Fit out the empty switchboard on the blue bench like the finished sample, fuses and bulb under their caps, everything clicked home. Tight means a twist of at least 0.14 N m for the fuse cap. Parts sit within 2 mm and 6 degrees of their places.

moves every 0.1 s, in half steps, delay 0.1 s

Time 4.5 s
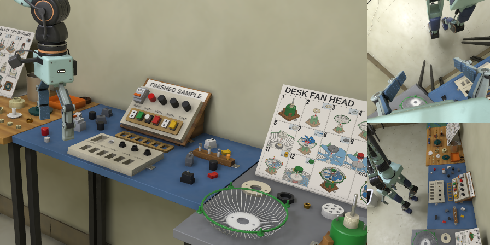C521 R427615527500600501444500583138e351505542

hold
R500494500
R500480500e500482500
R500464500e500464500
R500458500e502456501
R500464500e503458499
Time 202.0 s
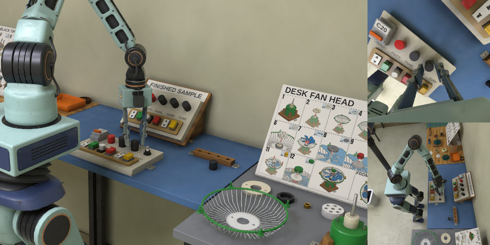C521 R466663633500600502584499554034e415523622

R500500500500386500500
R503500499500384500500
R500500500500386500500
R499498502500384500500
R500498500500386500500
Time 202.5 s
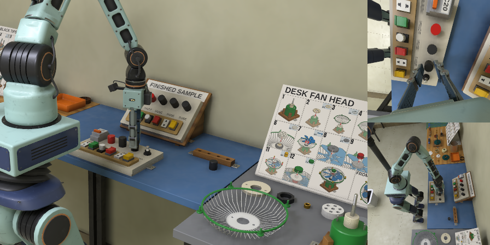C521 R465663633500600501492499600034e425518615

R501500498500384500500
R500500500500388500500e526494480
R500500500500386500500
R498500499498386499500
R501500498498384499500
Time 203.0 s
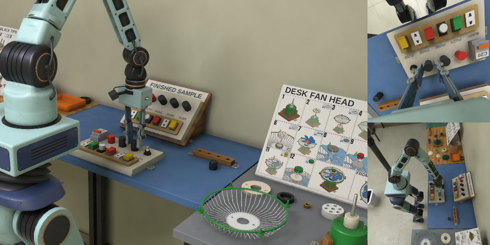C521 R466663632500600501408500540034e432516608

R500500500500386500500
R499500502499386502500
R500500500499386502500
R502500501500388500500
R500500500500388500500
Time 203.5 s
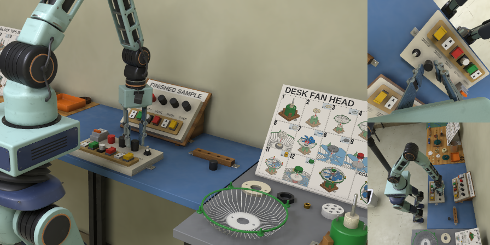C521 R466664632500600500422500438034e441516602

R500500500500386500500
R500500500500384500500
R500500500500384500500e526502478
R500500500500386500500
R500500500500388500500
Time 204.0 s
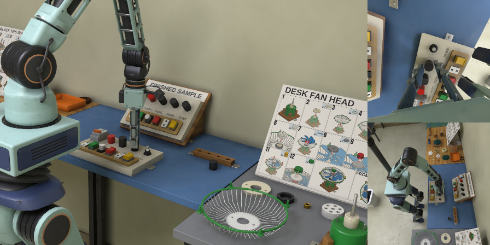C521 R466663632501600500518499402034e449516595

R501500498499396502500
R500500500499432502500
hold
hold
hold
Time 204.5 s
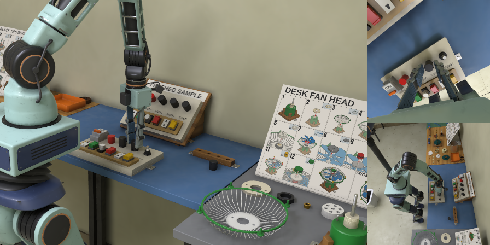C521 R467664632501600499564499423034e454518592

R500500500500500500466
hold
hold
hold
hold
hold
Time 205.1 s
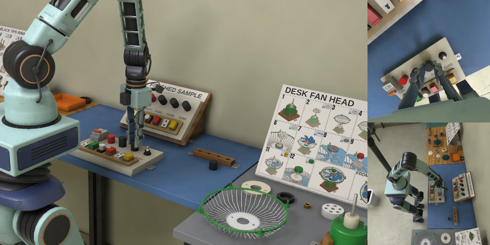C521 R467664632501600499564499423025e454518592

R498500499502508501500
R500500500502546501500
R499500502500588500500
R499500502500608500500
R500500500500612500500e464494528
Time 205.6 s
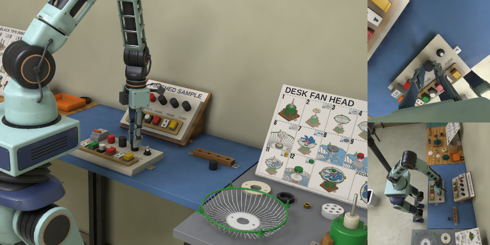C521 R467664632501600500525499403024e450517595

R500500500500612500500
R500500500500612500500
R500500500500610500500
R500500500500610500500
R500500500500612500500
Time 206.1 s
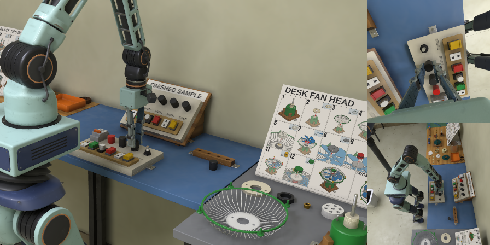C521 R466664632500600500429500429024e442516601

R500500500500610500500
R500500500500610500500
R500500500500610500500
R498498499500610500500
R498498499500610500500
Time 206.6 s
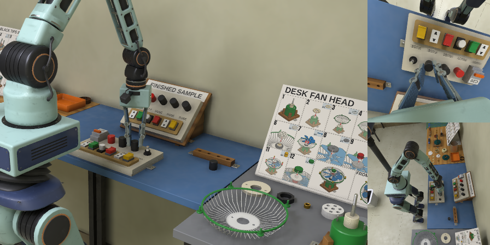C521 R466664632500600501403500526024e434516607

R498498499500610500500
R498498499500612500500
R498498499500610500500e462510530
R498498499500608500500
R498498499500610500500
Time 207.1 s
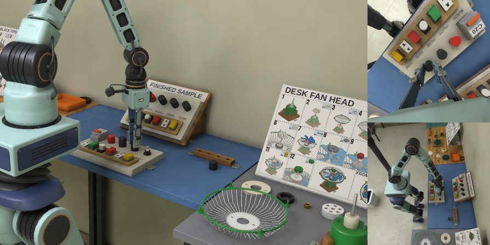C521 R466664633500600501474499596024e425518615

R498498499500610500500
R497498501500612500500
R497498501500610500500
R497498501500608500500
R498498499500610500500
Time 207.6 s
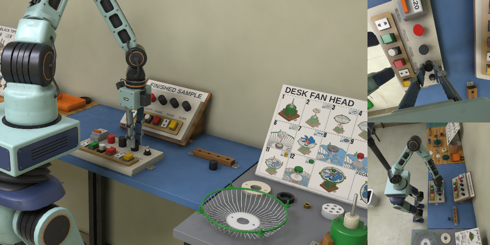C521 R465664633500600501569499572024e416523622

R498498499500612500500
R499498497500614500500
R499498497500614500500
R499500497500612500500e463528526
R497500497499614502500
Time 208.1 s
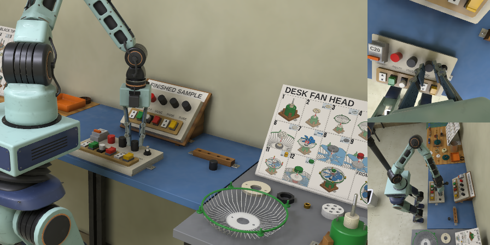C521 R466663634500600502597501478026e407529628

R496500498500606500500
R498500499500566500500
R496502500499524502500
hold
hold
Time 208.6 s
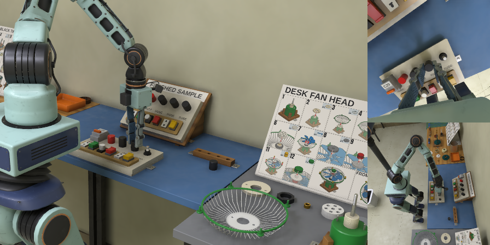C521 R466663633500600502568502426025e403532631

R497502501500502500515
hold
hold
R499500497
R501496498
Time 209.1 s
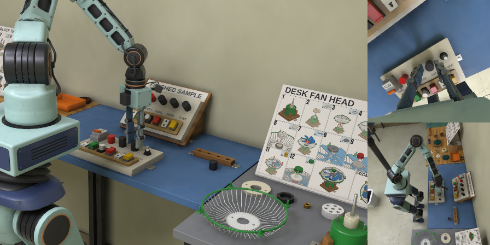C521 R465664634500600502567502426040e403532631

R501482498
R503466499500496500500
R523462492500482500500
R545468486500466500500
R551482487499450502500
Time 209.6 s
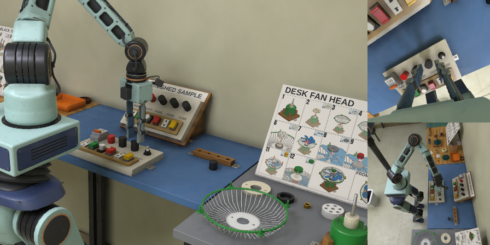C521 R469657632500600502573501432040e405528627

R544494488497440501500
R537498489500436500500e538496492
R537498489501436498500e537494489
R537500489501434498500
R537500489500434500500
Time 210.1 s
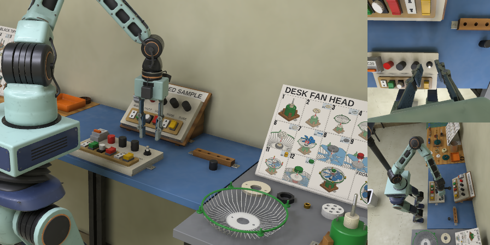C521 R480655629500600501599501483040e417526624

R536500491500436500500
R534500490500436500500
R534500490500436500500
R537500489500434500500
R539500490501434498500
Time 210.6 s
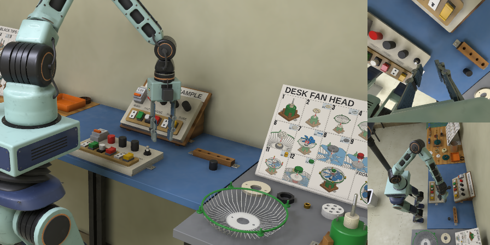C521 R490655626499600501590500543040e429525620

R537500489501436498500e535500484
R535500489500436500500
R534500490500434500500
R537500489500434500500
R537500489500436500500
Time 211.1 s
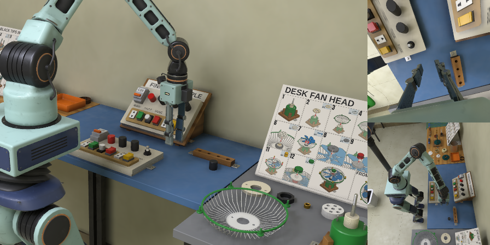C521 R500655623500600501549499587040e439524615

R537500489500436500500
R536500491500436500500
R534500490500436500500
R535500489500436500500
R537500489501434498500e532506481
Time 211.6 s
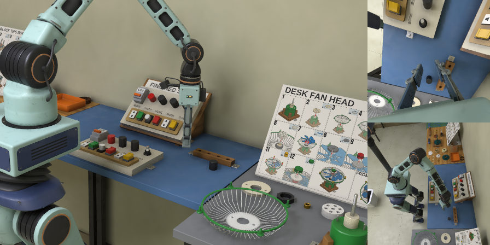C521 R510655621500600500490500600040e449525609

R537502489501434498500e530506480
R534502490500436500500e533508479
R537502489500436500500e533510477
R544504488500434500500
R549508486500438500500
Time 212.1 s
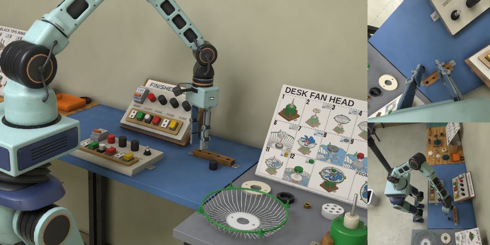C521 R520655617500600500434500575040e458528603

R547514487500458500500
R540520488500478500500
R524514495
hold
R500498500501500498500
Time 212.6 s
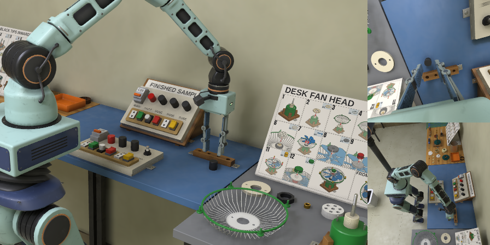C521 R530659615500600500416500555040e465533600

hold
R500502500
R501512498
R501526498
R503538499
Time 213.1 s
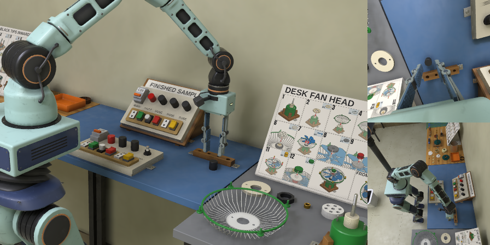C521 R530660614500600500416500555040e465534600

R502542501
R500538500
R500532500
R500516500
hold
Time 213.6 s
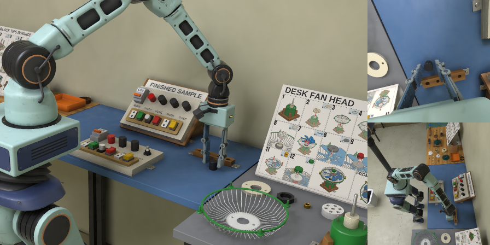C521 R530670614500600500416500554040e469540601

hold
R500500500
R500500500500500500460
hold
hold
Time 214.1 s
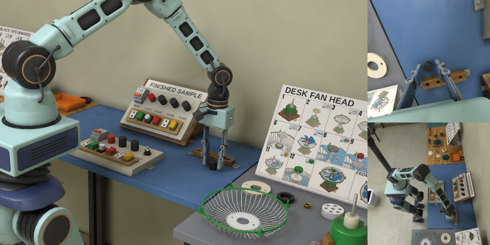C521 R530670615500600500416500555032e469539601

hold
hold
hold
R500498500
R500478500500494500500
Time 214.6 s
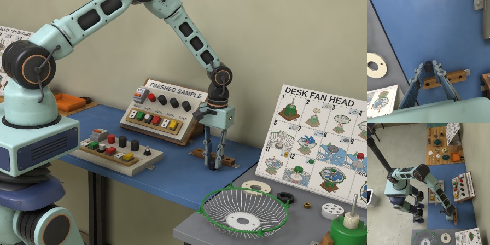C521 R530670615500600500416500555024e469539601

R496458500500484500500
R488450502500464500500
R479456504500446500500
R474464506499438502500
R472472506499436502500e483470484
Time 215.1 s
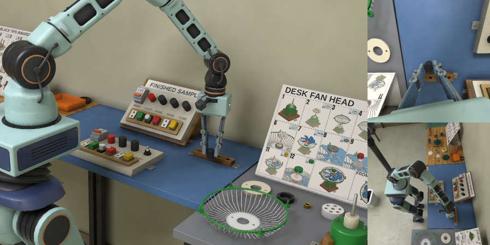C521 R526659615501600500402501520024e464530596

R469478507499436502500
R466482508500436500500
R465486505500438500500
R465488507499438502500
R462492508499436502500
